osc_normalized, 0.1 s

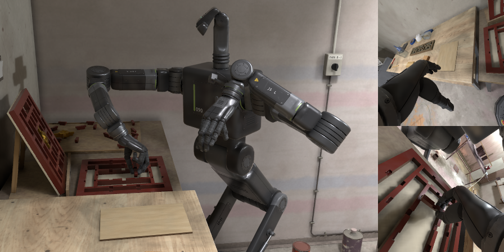R 379 -73 892, 15 11 -98, -81 58 -6, 8, tips 15 36 125, 24 59 125, 7 59 125, -10 43 56, -22 42 51. L 338 255 1081, 0 0 -100, -100 0 0, 96, tips 15 12 123, 21 -106 124, 4 -106 125, -13 -107 122, -28 -104 102. Base. Camera 1240 1021 1497, -69 -66 -30, -70 72 2

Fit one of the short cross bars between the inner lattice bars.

[0.004, 0.003, -0.009, 0.002, -0.005, -0.003, 1.00, 0.000, 0.000, 0.000, 0.000, 0.000, 0.000, 0.000, 0.000, 0.000, 0.000, 0.000, 0.000, 0.000, 0.000, 0.000, 0.000, 0.000, 0.000, 0.000, 0.000, 0.000, -1.00, 0.000, 0.000, 0.000, 0.000, 0.000, 0.000, 0.000, 0.000, 0.000, 0.000, 0.000, 0.000, 0.000, 0.000, 0.000, 0.000, 0.000, 0.000]
